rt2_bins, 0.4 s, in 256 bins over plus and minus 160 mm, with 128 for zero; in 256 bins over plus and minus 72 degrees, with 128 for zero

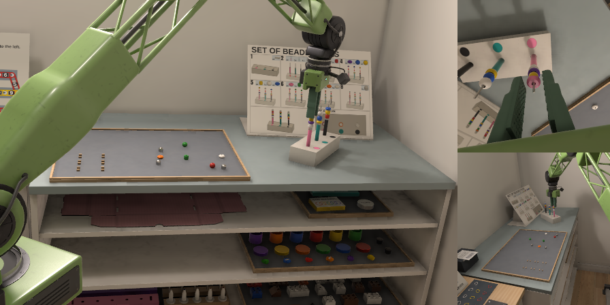R 951 -325 133, 0 0 -100, -100 -2 0, 24. Base. Camera -543 -702 579, 86 36 -35, 41 -91 8

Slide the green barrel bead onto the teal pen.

0 128 128 143 128 128 128 179 128 128 128
